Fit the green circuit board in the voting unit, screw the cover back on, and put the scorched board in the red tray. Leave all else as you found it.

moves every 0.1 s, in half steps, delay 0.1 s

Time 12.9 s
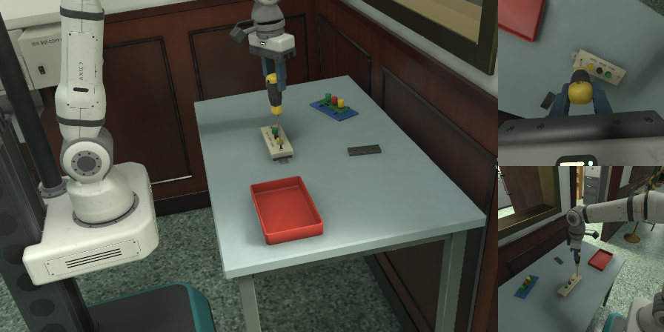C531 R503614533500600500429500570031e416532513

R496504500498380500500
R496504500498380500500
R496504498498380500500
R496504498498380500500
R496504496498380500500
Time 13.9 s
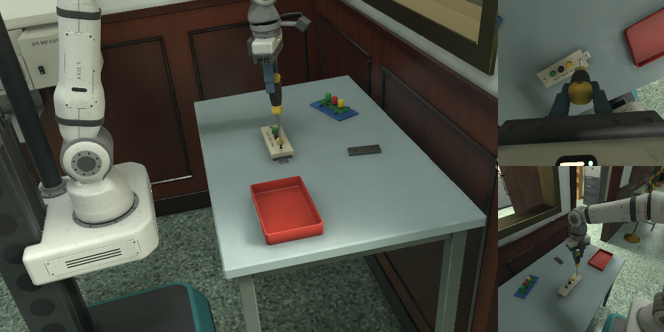C531 R501614533500600500485500401031e414532512

R500490502500544500500
R500494504500590500500
R502498504500610500500
R504500504500614500500
R504500504500616500500
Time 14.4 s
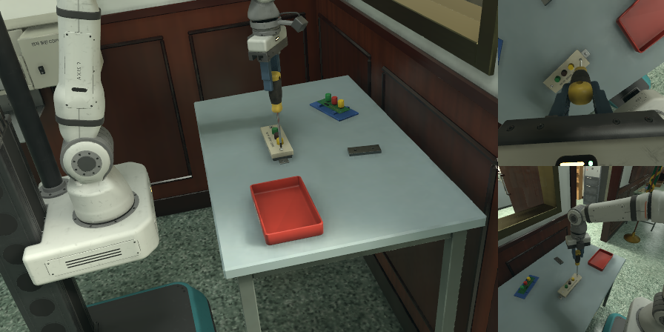C531 R501613533500600500444500417031e414532512

R504500504500616500500
R504498502500616498500
R504498500502614498500
R504498498502614500500
R504500498502616500500
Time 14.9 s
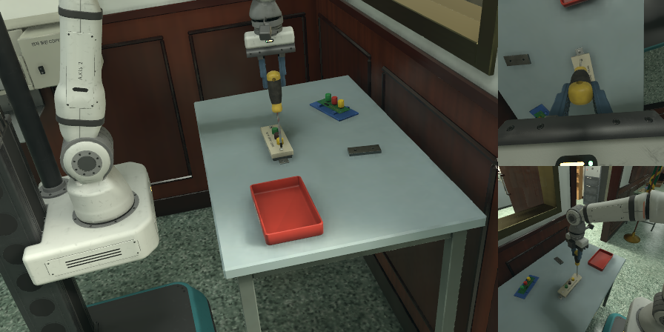C531 R502612534501600500400501510031e415532512

R504500498500616500500
R504498496500616500500
R504498496502616500500
R502500496502616500500
R500500494500614500500
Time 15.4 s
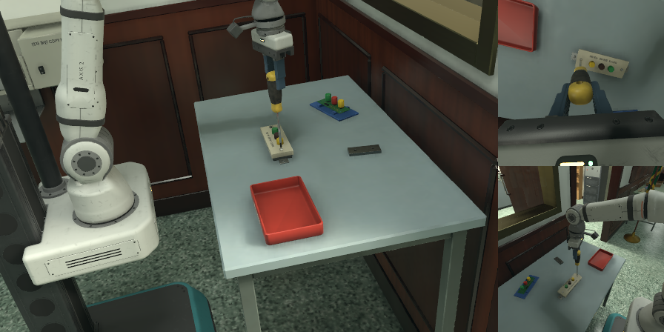C531 R504612533500600500462500593031e416532512

R500500494500614500500
R498498494500616500500
R496498496502616500500
R496498496502616498500
R496500498500616498500
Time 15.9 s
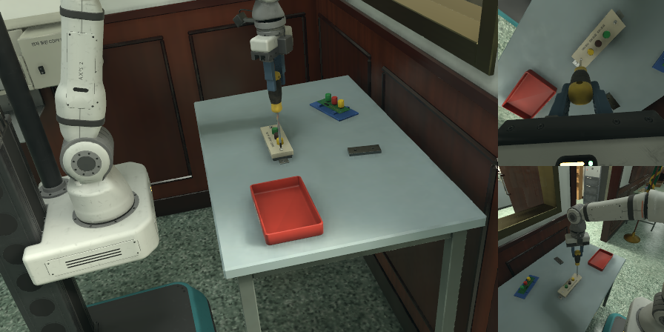C531 R503613532500600500571500570031e415532512

R496500498500614500500
R496500500502606500500
R496506500502568500500
R496512500500526500500
R500510500
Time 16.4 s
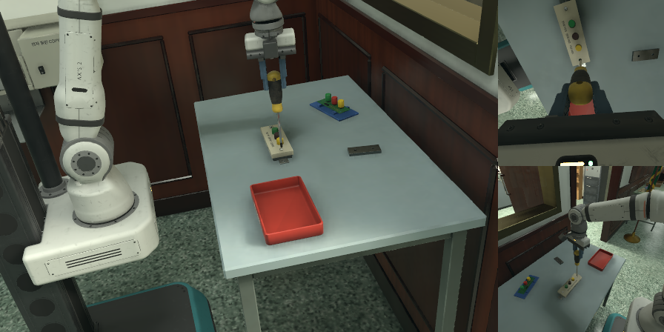C531 R502613531500600500600500495031e415532512

hold
hold
R502504500500452500500
R504504500500404500500
R506504502498384500500
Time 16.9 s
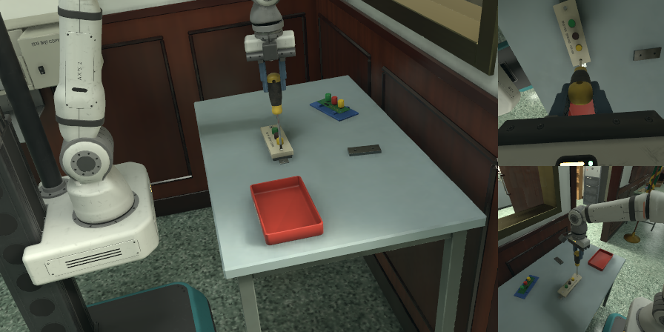C531 R502614531500600500600500506031e415532512

R506504504498382500500
R504504504498382500500
R504504504500382500500
R502504504500382500500
R502504504498382500500
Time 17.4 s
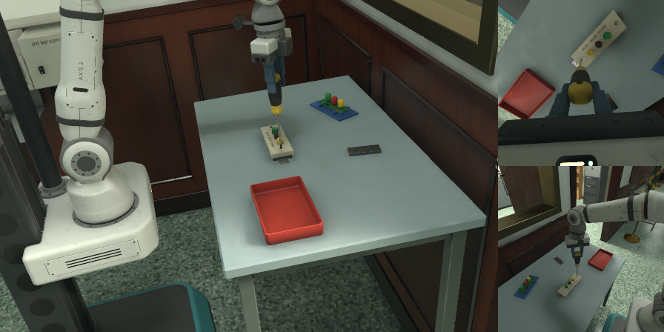C531 R504614532500600500533500595031e416532512

R500504506498382500500
R500504504498382500500
R498504504500382500500
R498504502500382500500
R496504502498382500500
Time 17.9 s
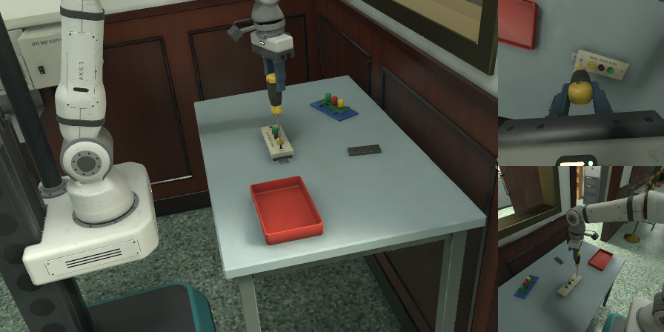C531 R503614533500600500440500580031e416532512

R496504502498382500500
R496504502498382500500
R496504500498384500500
R496504498498384500500
R496504496498382500500
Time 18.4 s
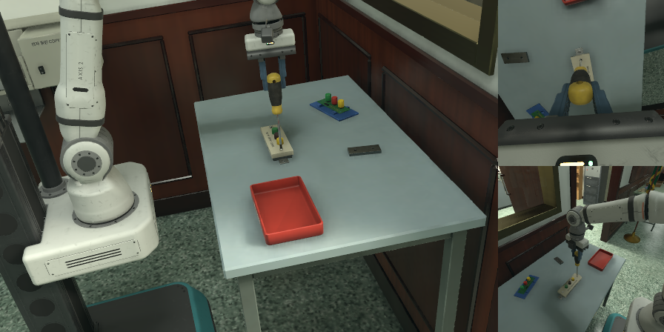C531 R502614534500600500401500486031e415532512

R496504496498382500500
R498504496498382500500
R498504494498382500500
R500502494500390500500
R500498496500430500500
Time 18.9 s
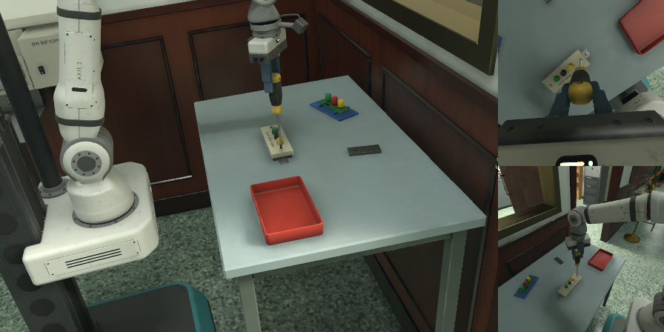C531 R501614533500600500466500406031e414532512

R500492500500480500500
R500490502500542500500
R502494504500590500500
R502500504500612500500
R502500504500616500500
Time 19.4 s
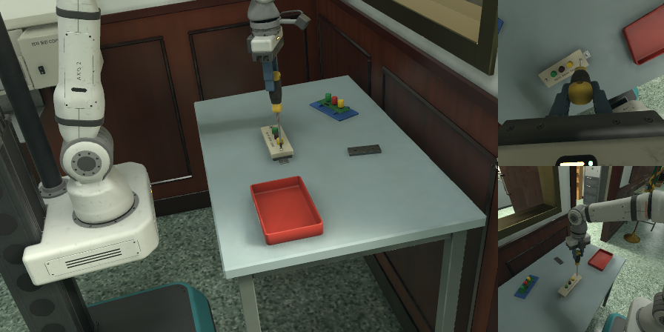C531 R501613533500600500463500407031e414532512

R502498502500614500500
R504500502500614500500
R506500502500616500500
R506500500500616500500
R504500500500616498500
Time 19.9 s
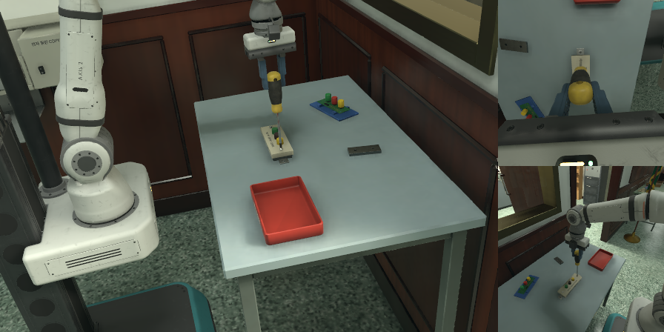C531 R502613534500600500401500489031e415532512

R504498498502616498500
R504498498502614500500
R504498496502614500500
R502500496500616500500
R500498494500616500500
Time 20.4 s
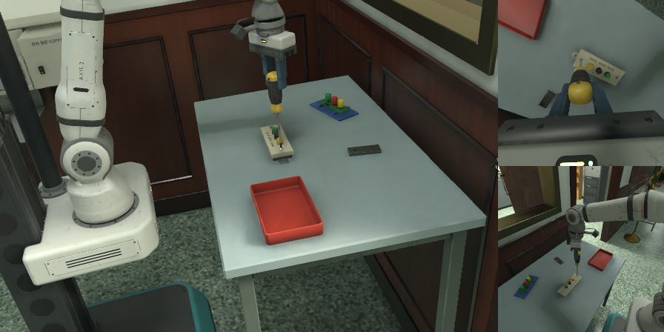C531 R504613533500600500452500588031e416532512

R500500494500616500500
R500500494502616500500
R498498496502616500500
R498498496500614500500
R496500498500614500500
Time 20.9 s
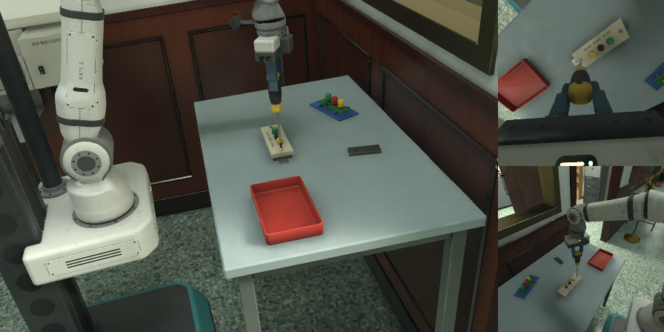C531 R503613532500600500555500583031e416532512

R496500498500616498500
R496498498500616498500
R494500498502608500500
R496506498502568500500
R498510500500524500500
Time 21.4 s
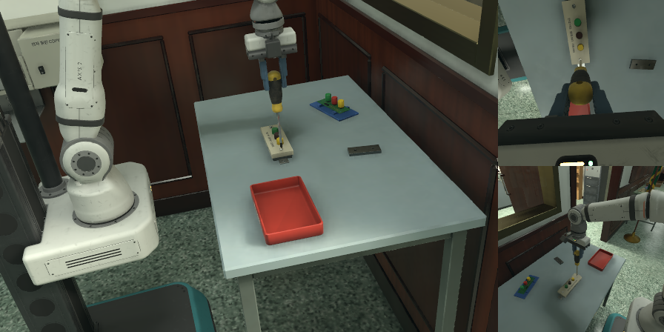C531 R503613531500600500600500504031e415532512

R500508502
hold
hold
R504504500500452500500
R506504500500404500500
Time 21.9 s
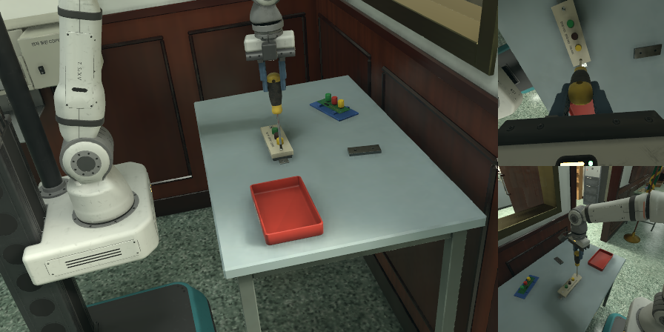C531 R502614531500600500600500493031e415532512

R506504502500384500500
R504504502498382500500
R504504504498382500500
R502504504500382500500
R502504504500382500500
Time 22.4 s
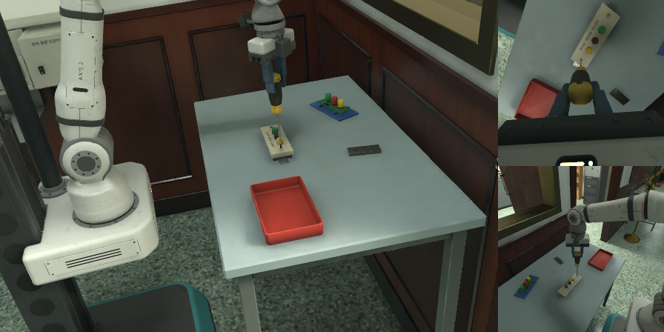C531 R503614532500600500561500579031e416532512

R500504504498382500500
R500504506498382500500
R500504504498384500500
R498504504498384500500
R498504504498382500500
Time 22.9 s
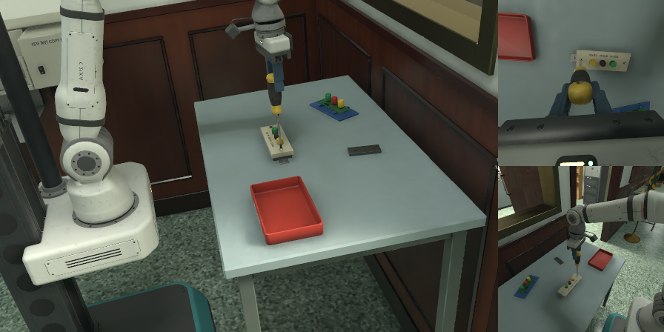C531 R503614533500600500459500591031e416532512

R496504502498382500500
R496504500498382500500
R496504500498382500500
R496504500498382500500
R496504498498382500500
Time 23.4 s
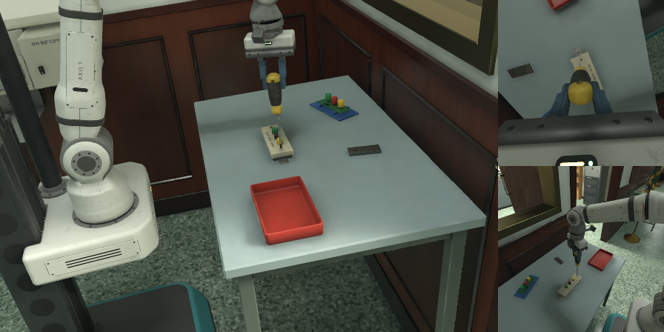C531 R502614534500600500400500507031e415532512

R496504496498382500500
R496504496498382500500
R498504496498382500500
R498504494498382500500
R500502494498390500500
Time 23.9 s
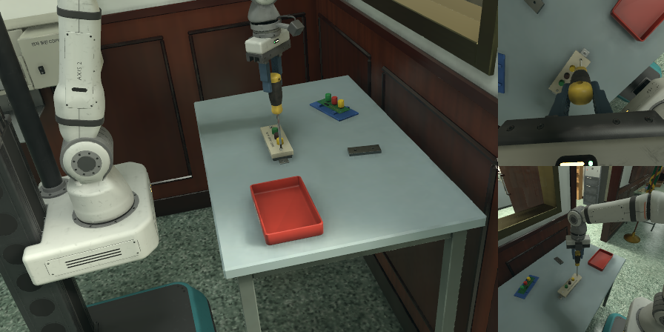C531 R501614533500600500447500415031e414532512

R500498496500430500500
R500492498500482500500
R500490502500544500500
R500494504500590500500
R502500504500610500500
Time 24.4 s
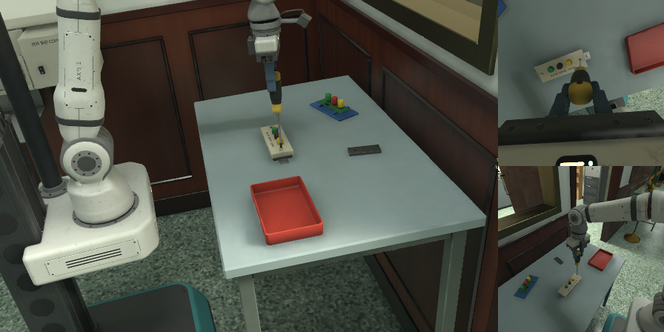C531 R501612533500600500482500402031e414532512

R504500504500614500500
R504500504500616500500
R504500502500616500500
R504500502500616500500
R504498500500614498500
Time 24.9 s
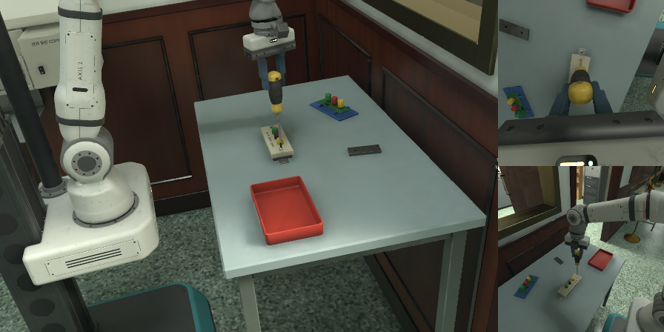C531 R502613534500600500405500468031e415532512

R504498500500614498500
R504498498502616500500
R504500498502616500500
R504500496500616500500
R502498496500616500500
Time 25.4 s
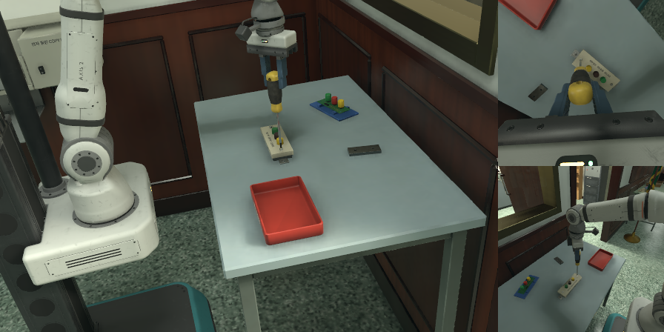C531 R503613533500600500427500568031e416532512

R502498494502616500500
R502500494502614500500
R500500494500614500500
R498500496500616500500
R496498496500616498500
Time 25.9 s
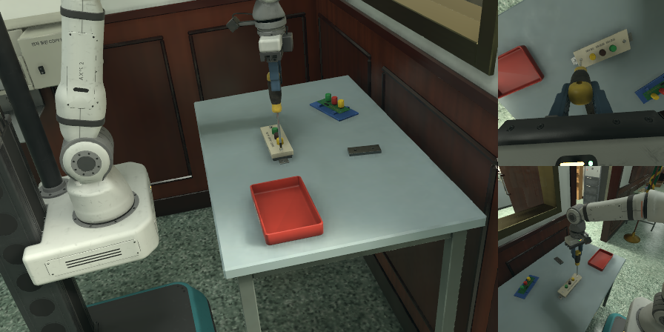C531 R504613532500600500525500597031e416533512

R496498496500616498500
R496498498502616500500
R496500498502616500500
R494500498500606500500
R496506500500566500500
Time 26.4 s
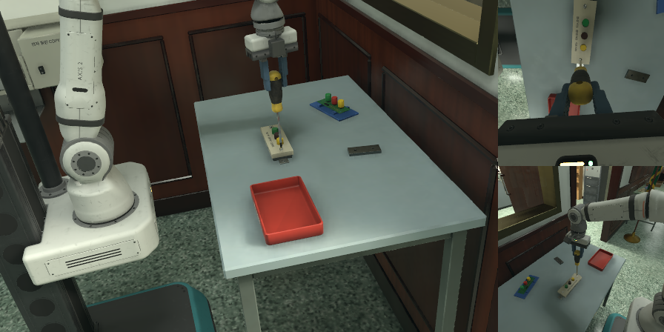C531 R503613531500600500597500523031e415532512

R498510500500524500500
R500508500
R500504500
R500504500500500500500
hold
R502504500500492500500
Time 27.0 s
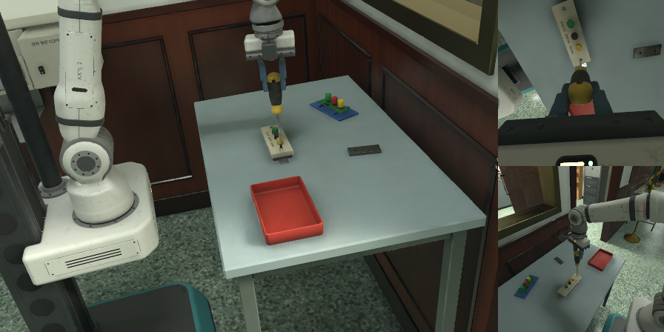C531 R502614531500600500600500493031e415532512

R504504500500452500500
R504504502500408500500
R504504502498386500500
R504504504498382500500
R504504504500382500500
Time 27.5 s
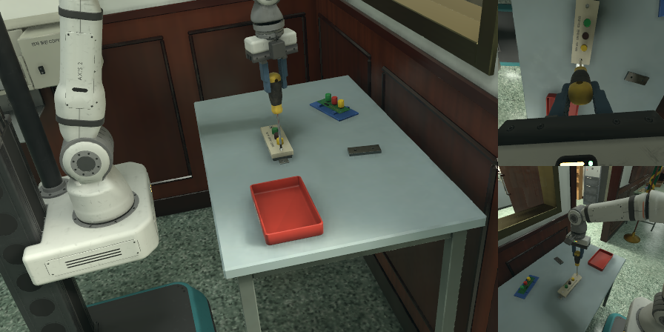C531 R503614531500600500588500547031e415532512

R504504504500382500500
R502504504498384500500
R502504506498384500500
R500504504498382500500
R500504504498382502500
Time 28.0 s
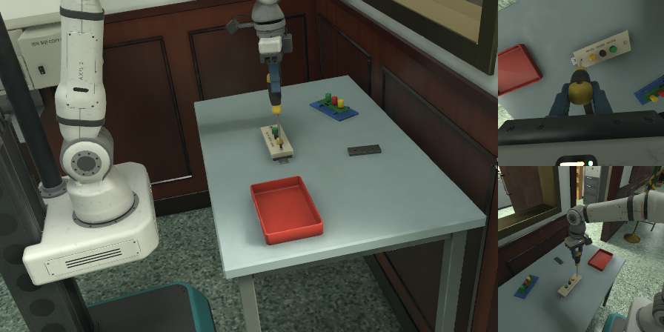C531 R504614533501600500501500600031e416532512

R498504504498382500500
R496504502498382500500
R496504502498382500500
R496504502498382500500
R496504500498382500500
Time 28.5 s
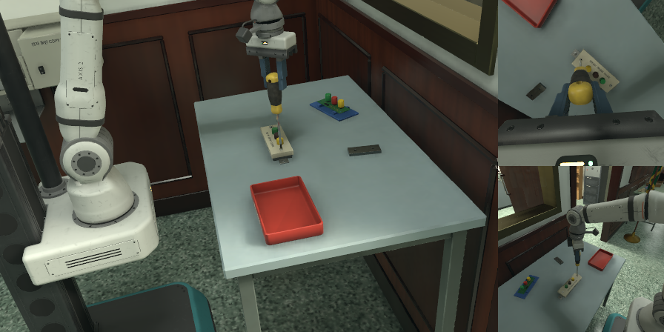C531 R503614534500600500408500538031e416532512

R496504498498382500500
R496504498498382500500
R496504498498382500500
R496504496498382500500
R498504496498382500500
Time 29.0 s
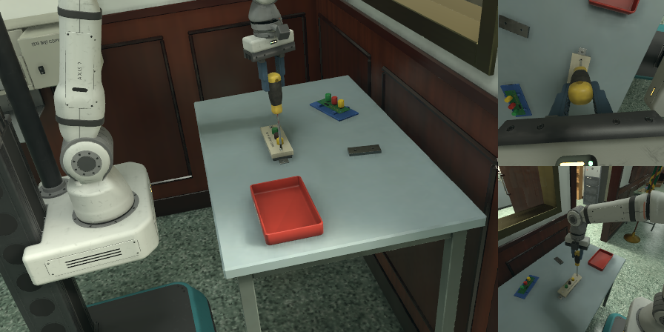C531 R502614534500600500416500445031e415532512

R498504494498382500500
R500504494498390500500
R500498496500430500500
R502492498500482500500
R502492502500542500500
